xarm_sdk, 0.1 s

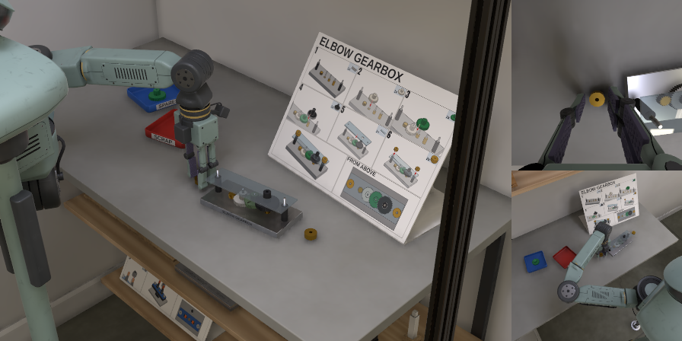R 602 -80 27, 0 0 -100, -19 -98 0, 38. Base. Camera -470 -1032 981, 67 50 -55, 59 -81 -2
arm.set_servo_cartesian([601.6, -79.9, 27.4, 179.9, 0.0, -11.0])
arm.set_gripper_position(269)
base.move(0.0, 0.0, 0.0)

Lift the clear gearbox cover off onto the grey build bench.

arm.set_servo_cartesian([601.6, -79.9, 29.4, 179.9, 0.0, -34.5])
base.move(-0.2, -0.1, 0.0)
